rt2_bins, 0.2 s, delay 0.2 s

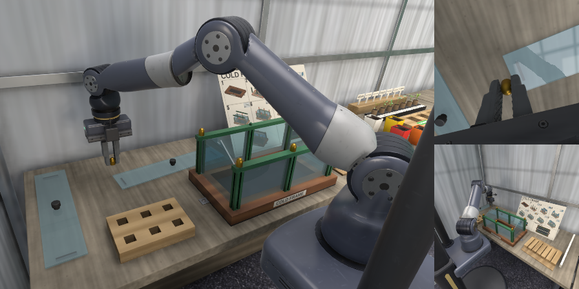R 582 364 77, 0 0 -100, 0 -100 0, 14. Base. Camera -158 503 504, 74 -49 -46, -52 -85 6

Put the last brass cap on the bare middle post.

0 118 93 141 128 128 128 255 128 128 128
